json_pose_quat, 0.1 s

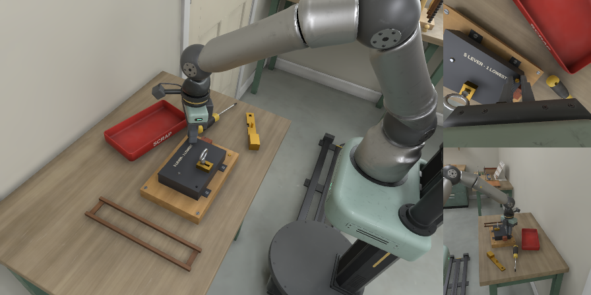R 535 216 80, 0 0 -100, 62 -78 0, 14. Camera 268 756 665, 22 -66 -72, -90 -43 12
{"arm": {"position": [0.535, 0.216, 0.080], "rotation": [0.002, -0.944, -0.330, -0.001], "gripper": 0.014}}

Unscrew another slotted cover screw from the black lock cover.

{"arm": {"gripper": 0.000}}
